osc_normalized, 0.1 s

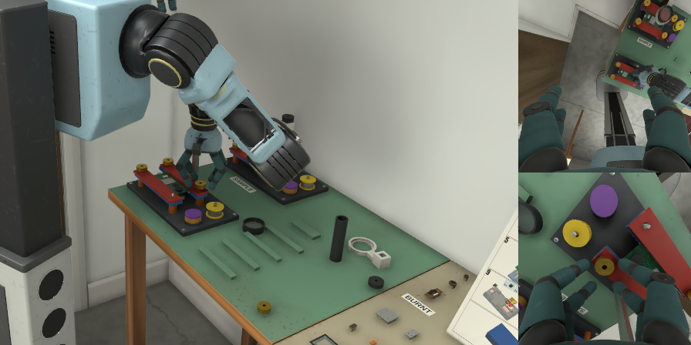R 363 -93 68, 0 0 -100, -41 91 0, 37, tips 18 -27 131, 19 26 131, -19 19 131, -19 -20 131. L 397 108 438, 0 0 -100, 0 -100 0, 112, tips 19 66 131, 19 -66 131, -19 -66 131, -19 66 131. Base. Camera -737 -825 759, 79 42 -45, 50 -86 8

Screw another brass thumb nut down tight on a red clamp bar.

[-0.018, -0.001, 0.004, 0.000, -0.001, 0.324, 0.42, 0.000, 0.000, 0.000, 0.000, 0.000, 0.000, 0.000, 0.000, 0.000, 0.000, 0.000, 0.000, 0.000, 0.000, 0.000, 0.000, 0.000, 0.000, -1.00, 0.000, 0.000, 0.000, 0.000, 0.000, 0.000, 0.000, 0.000, 0.000, 0.000, 0.000, 0.000, 0.000, 0.000, 0.000]
